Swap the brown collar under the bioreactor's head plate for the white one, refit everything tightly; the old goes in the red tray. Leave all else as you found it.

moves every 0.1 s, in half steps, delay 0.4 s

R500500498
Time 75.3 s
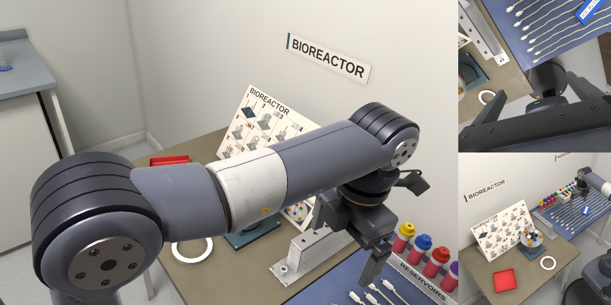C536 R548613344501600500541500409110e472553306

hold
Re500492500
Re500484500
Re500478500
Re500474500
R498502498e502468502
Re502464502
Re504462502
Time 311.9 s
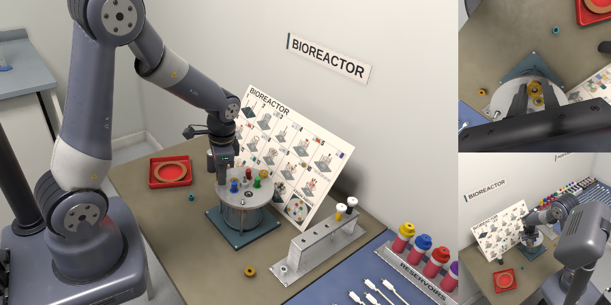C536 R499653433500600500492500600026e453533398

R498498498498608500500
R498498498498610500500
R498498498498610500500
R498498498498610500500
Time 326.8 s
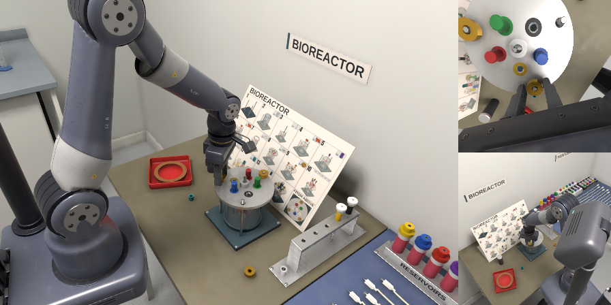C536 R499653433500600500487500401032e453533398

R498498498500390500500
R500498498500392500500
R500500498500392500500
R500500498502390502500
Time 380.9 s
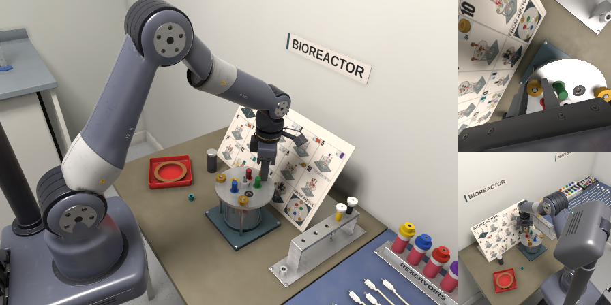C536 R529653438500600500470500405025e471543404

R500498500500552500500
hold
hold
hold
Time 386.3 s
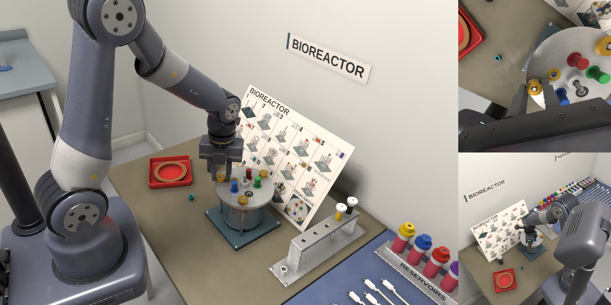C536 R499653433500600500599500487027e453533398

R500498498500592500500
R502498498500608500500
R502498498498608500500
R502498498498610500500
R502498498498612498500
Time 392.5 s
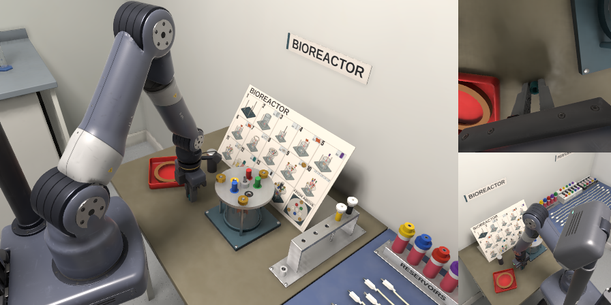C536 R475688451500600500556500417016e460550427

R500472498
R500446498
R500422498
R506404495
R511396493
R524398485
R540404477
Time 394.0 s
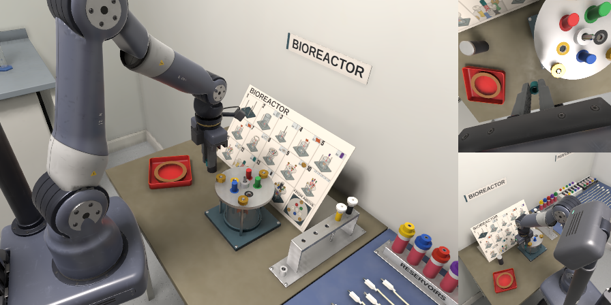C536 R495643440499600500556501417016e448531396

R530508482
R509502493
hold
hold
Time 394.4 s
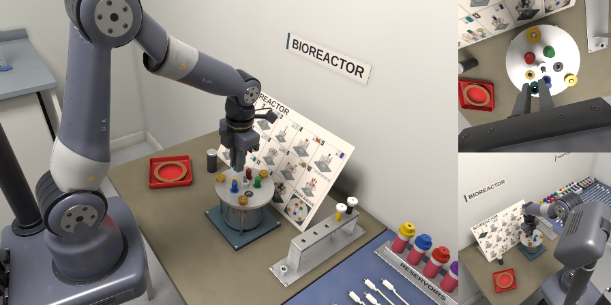C536 R513641430499600500556500417016e455533395

R498508502
R500516502
R500522500
R500524500
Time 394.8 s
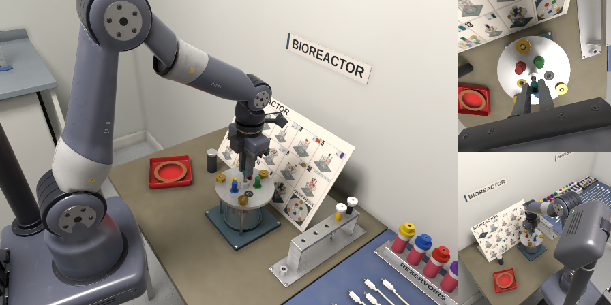C536 R515642428500600500556500417016e456534395

R500522498502500500500
R500518498
R500516498
R500514500
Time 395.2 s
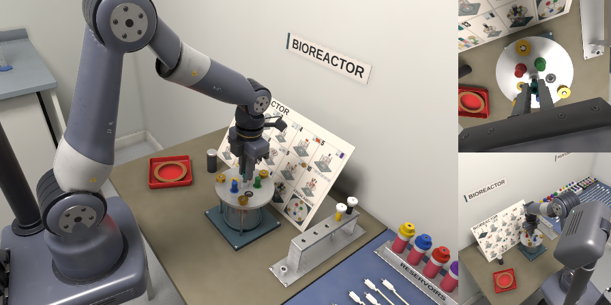C536 R515646429500600500556500417016e458534396

R498514498
R498518498
R498520498
hold
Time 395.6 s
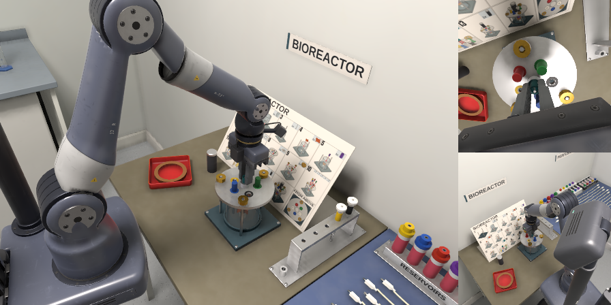C536 R515649429500600500556500417016e460536397

hold
R498510498
R498502498500500500515
R498500498
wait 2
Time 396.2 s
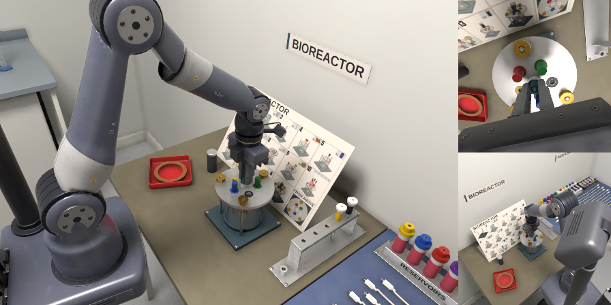C536 R515649429500600500556500417016e460536397

hold
hold
R500472500
R504446498500500500508
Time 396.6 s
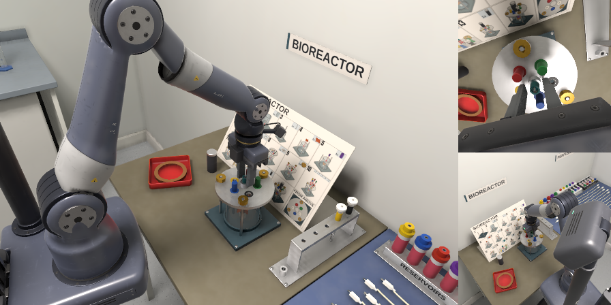C536 R515649429500600500556500417031e460536397

R521436492
R544444483
R572458476
R589470470
R599482467
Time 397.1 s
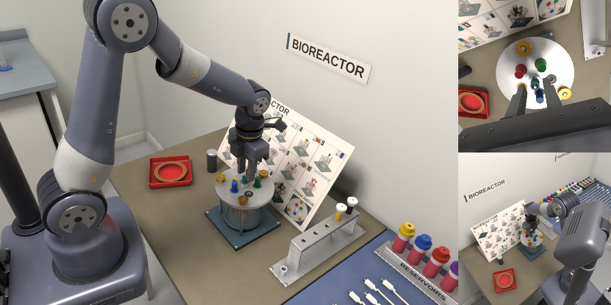C536 R516642429500600500556500417039e457534394

R601490466
R603500466
R601506466
R601514464
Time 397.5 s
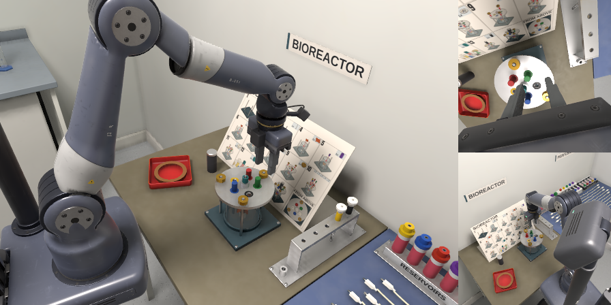C536 R529634424500600500556500417039e462536393

R599522467
R593536469
R581546473
R556552480
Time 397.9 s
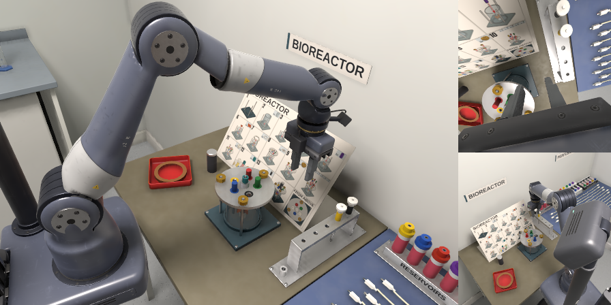C536 R554634416500600500556500417039e481547393

R529550489
R511530495
R502508498
hold
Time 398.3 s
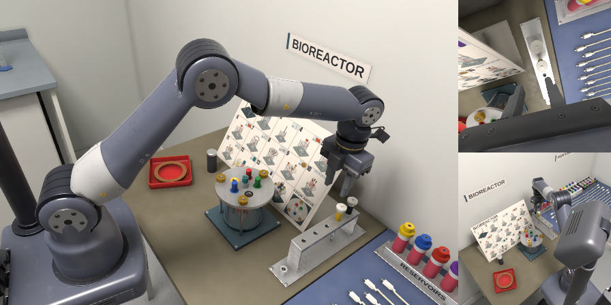C536 R574642409500600500556500417039e496562392

hold
hold
hold
hold
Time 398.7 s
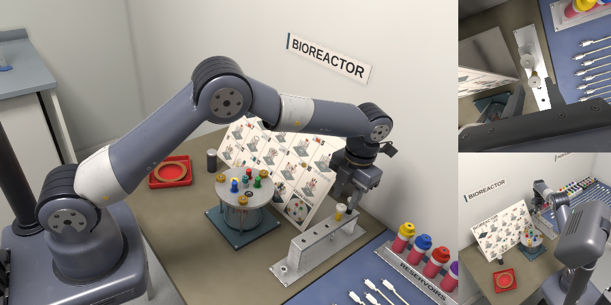C536 R576648408500600500556500417039e497564391

R498498500
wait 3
R498518498
R496538498
R498536498
R498518498
R498508498
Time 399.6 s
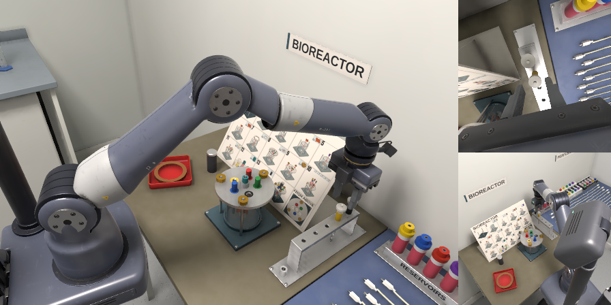C536 R576648408500600500556500417039e497564392

hold
hold
R498498500500500500480
hold
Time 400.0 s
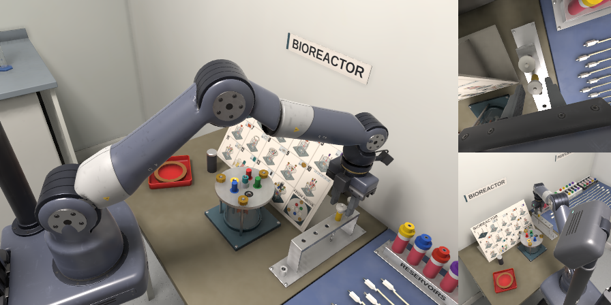C536 R576654408500600500556500417039e499566392

hold
hold
hold
hold
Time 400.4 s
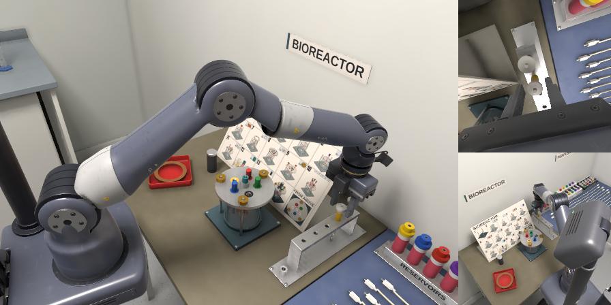C536 R576655408500600500556500417032e499566392

R498486498
R498470498
R500444498
R500420498
R500400498
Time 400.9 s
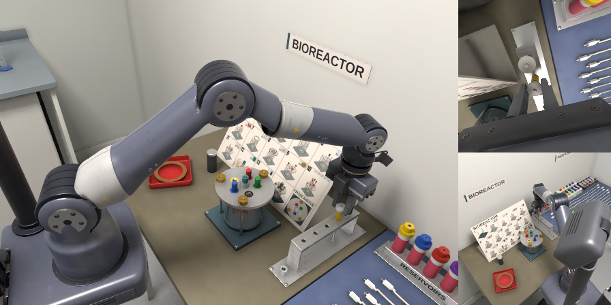C536 R576655408500600500556500417025e499566392

R498390500500502500500
R483396506500508498500
R459410513500516498500
R432422522500520500500
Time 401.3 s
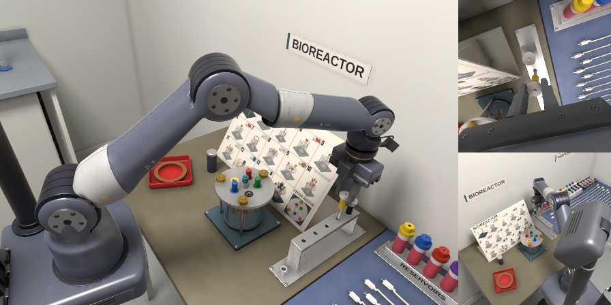C536 R576641408500600500556500417025e496563391

R415440530500522502500
R403456535500522500500
R397466536500520500500
R397474534500520502500
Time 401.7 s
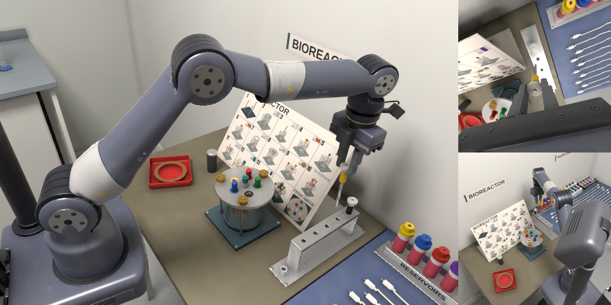C536 R570620410501600500548500413025e490555391

R397480534500520502500
R395486536500520502500
R394490538500520500500
R395498536500520500500
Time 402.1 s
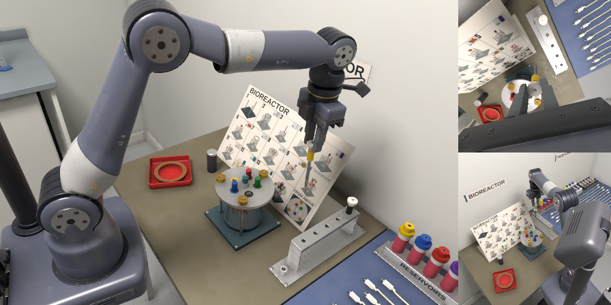C536 R546611419501600500532500405025e468538392

R399502534500520502500
R409512531500522502500
R425522527500520502500
R455538515500512500500
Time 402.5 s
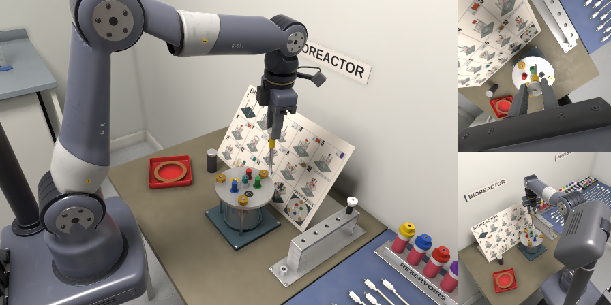C536 R524609428501600500517500401025e451531390

R484546504
R498532498
R502512498
hold
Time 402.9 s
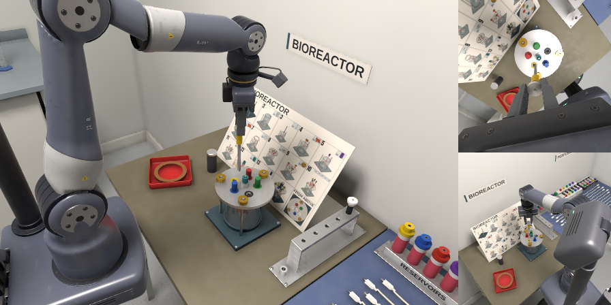C536 R508614434501600500504500400025e443529389

R500498498
hold
hold
hold
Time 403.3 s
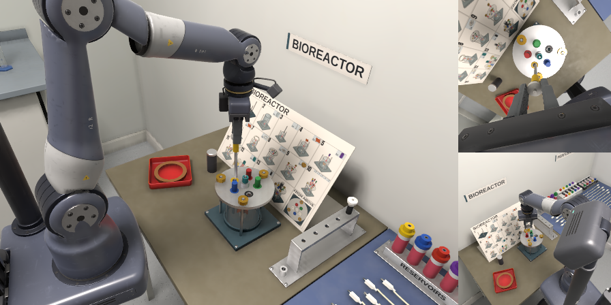C536 R508619434500600500504500400025e444529389

R502500498
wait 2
R500498498
hold
R500502500
R498510504
R498514504
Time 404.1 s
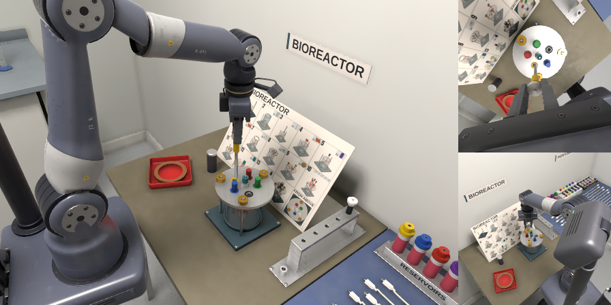C536 R508619434500600500504500400025e444529390

R500512502
R500510500
R500512498
R500512498
hold
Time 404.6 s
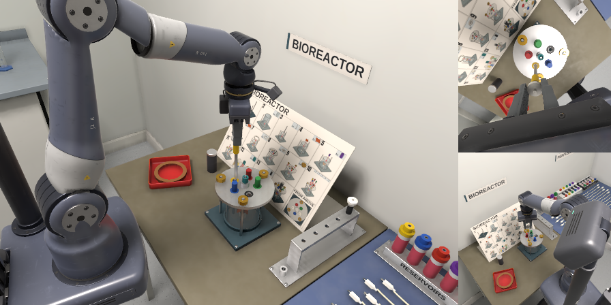C536 R508621435501600500504500400025e445529390

hold
R500500498
R498494498
R496492498
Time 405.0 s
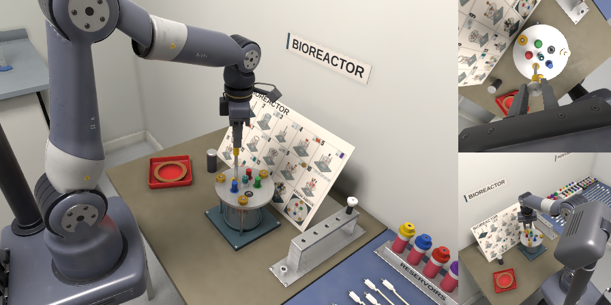C536 R508622435501600500504500400025e445529391

R494496499
R494506499
R496514498
R500510498
hold
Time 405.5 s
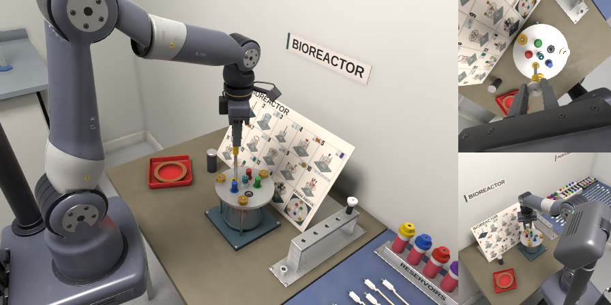C536 R508621435500600500504500400025e444529390

hold
hold
R500526498
R502554496
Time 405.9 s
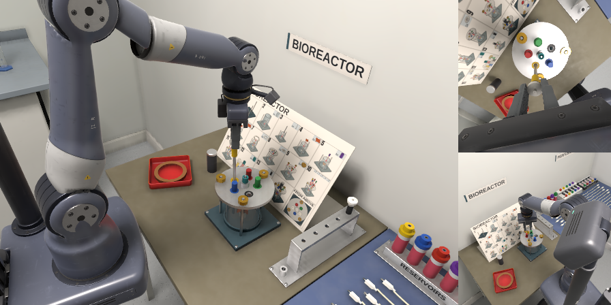C536 R507623435501600500504500400025e445529391

R502562496
R502556496
R502554496
R502548496
R500534496
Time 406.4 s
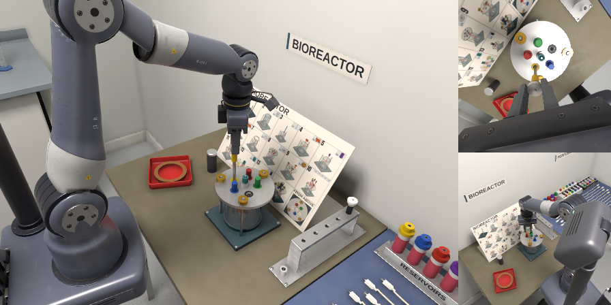C536 R508631435500600500504500400025e448531393

R500520496
R500512498
R500510498
R500506498
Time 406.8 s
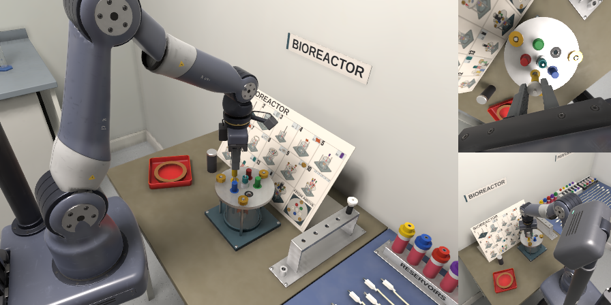C536 R508642435500600500504500400025e453533396

hold
hold
R500502498
R500498498500500500511
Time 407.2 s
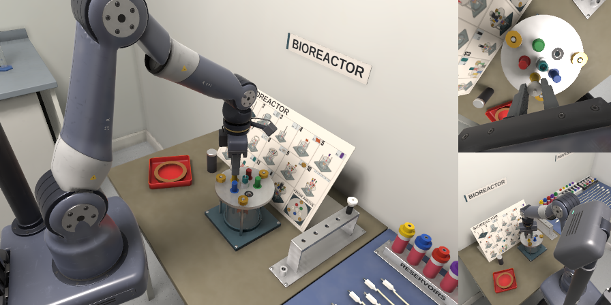C536 R508645434500600500504500400025e454533397

hold
hold
hold
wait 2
R500472498
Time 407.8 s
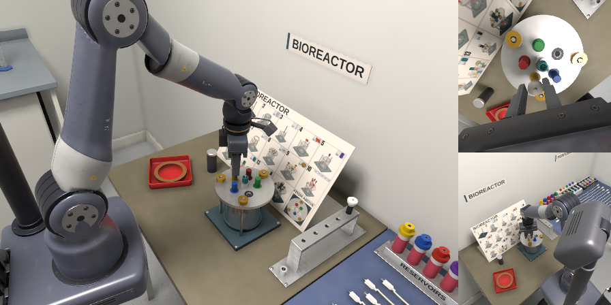C536 R508645434500600500504500400036e454533397

R504446498500498500503
R525438491500492500500
R553448486500486502500
R582460479500482502500
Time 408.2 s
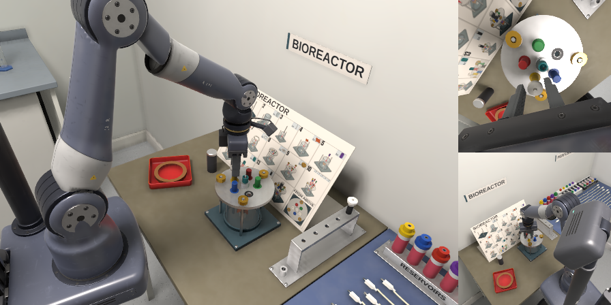C536 R508645434500600500504500400036e454533397

R600472475500480500500
R607482472500482500500
R607490472500482500500
R607498472500482498500
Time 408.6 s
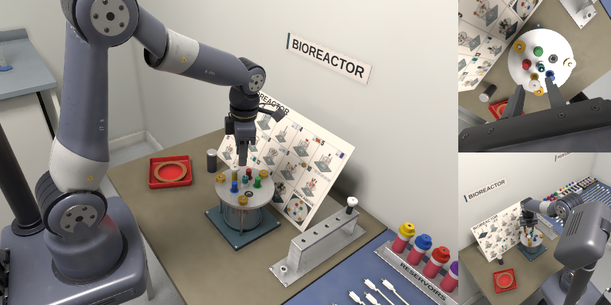C536 R514633433500600500509500400039e452532394

R605504472500482498500
R605510472500482498500
R605516472502482500500
R604522472502482500500
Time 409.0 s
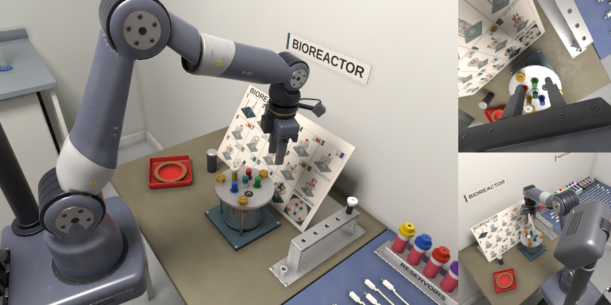C536 R536628427499600500523500403039e466538395

R602530472500482498500
R594544475500482498500
R584556478500482498500
R559560485500482498500
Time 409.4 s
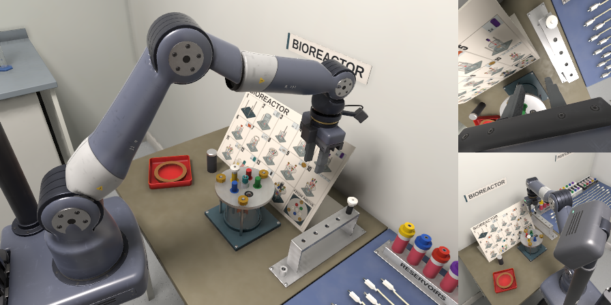C536 R563631420499600501538501408039e487554395

R531554490500484498500
R512532497500490498500
hold
hold
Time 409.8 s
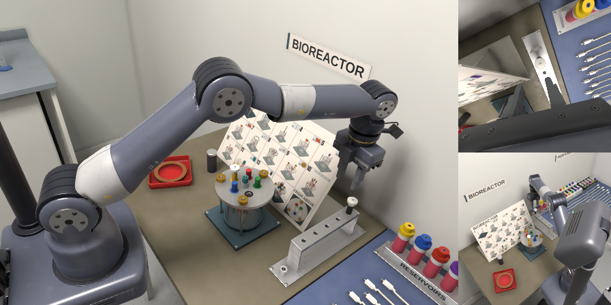C536 R582642415499600500551500414039e502572395

hold
hold
hold
hold
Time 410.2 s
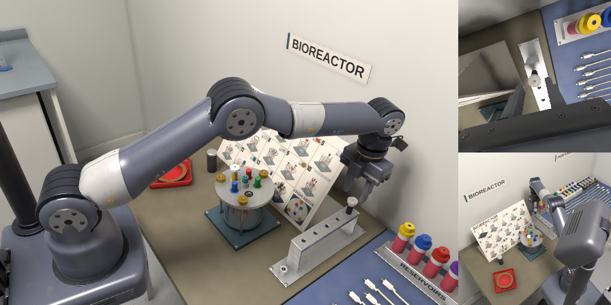C536 R585648414500600500556500417039e504575395

R496498500
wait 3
R500506498
R502516498
R500522498
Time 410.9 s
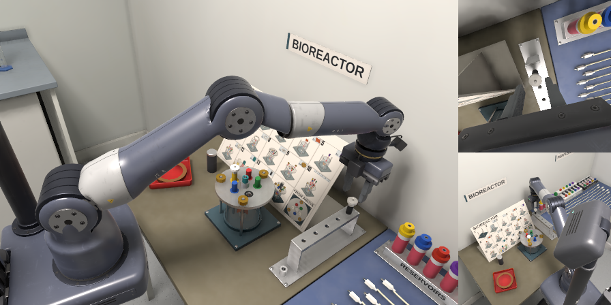C536 R584648414500600500556500417039e504575395

R498524498
R498520498
R498516500
R498508500
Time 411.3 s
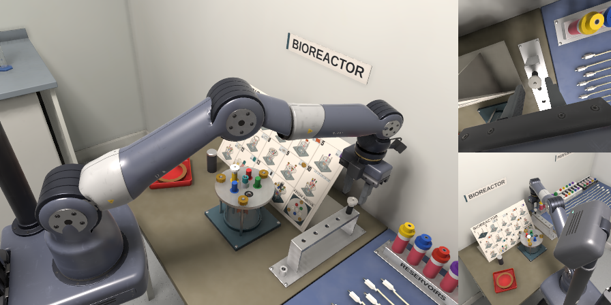C536 R585650414500600500556500417039e504576395

hold
R498498498502500500480
hold
hold
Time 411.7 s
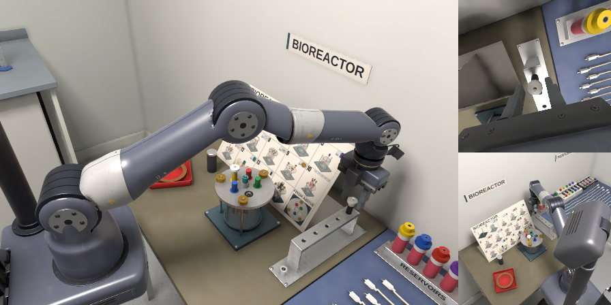C536 R585654414500600500556500417039e505577395

hold
hold
hold
hold
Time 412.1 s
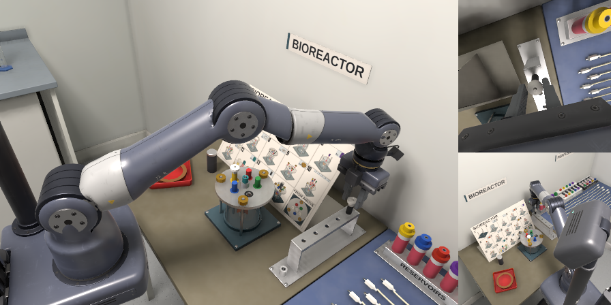C536 R585654414500600501556501417026e505577395

hold
R500486498
R500470498
R498446498
R496428498500496498500
R478420501500490498500
R454426503500482500500
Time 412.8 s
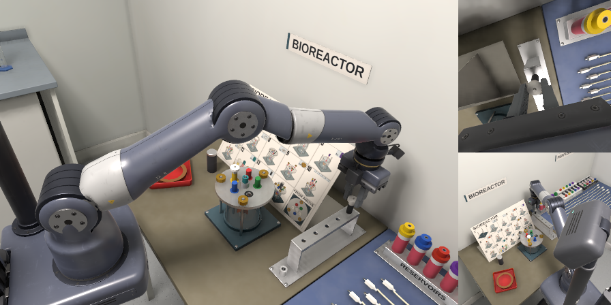C536 R585653414500600501556501417025e505577395

R428438506500480500500
R408450506500480500500
R398464506498480502500
R396474506500480502500
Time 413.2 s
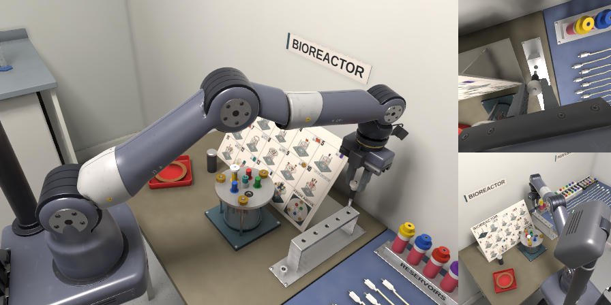C536 R580636414500600501562500421025e498566394

R394482508500478500500
R392486506500478500500
R390492506500480502500
R392498506500480502500
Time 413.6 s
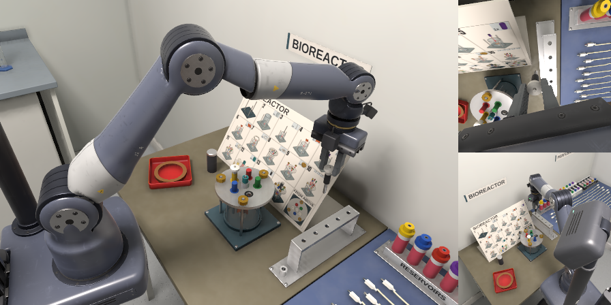C536 R562628416500600500572500430025e486551393

R394506508500480502500
R398512508500480500500
R418520503500480500500
R442524503500480502500
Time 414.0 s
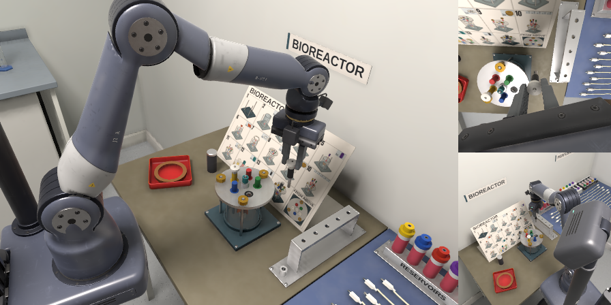C536 R539626418501600500582500443025e467538391

R472518501500488502500
hold
hold
hold
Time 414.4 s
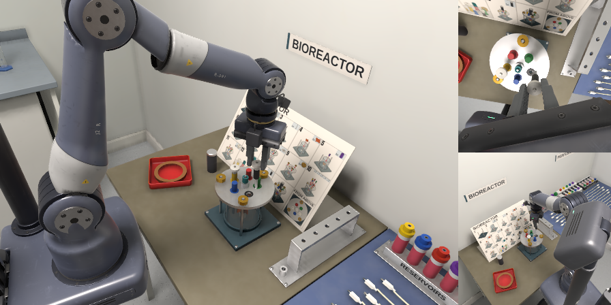C536 R518631420500600500591500458025e452531389

hold
hold
R500500498
R502500498
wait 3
R496506498
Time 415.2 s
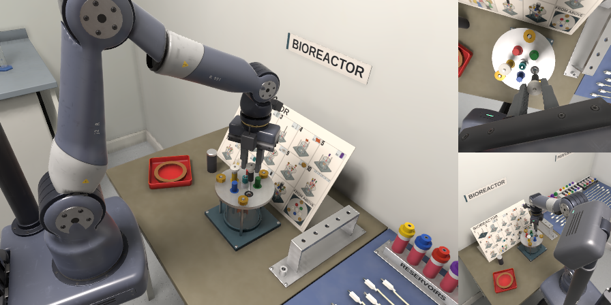C536 R517632420500600500591500459025e452531389

R494514501
R496514500
R500512498
R500512498
R498512498
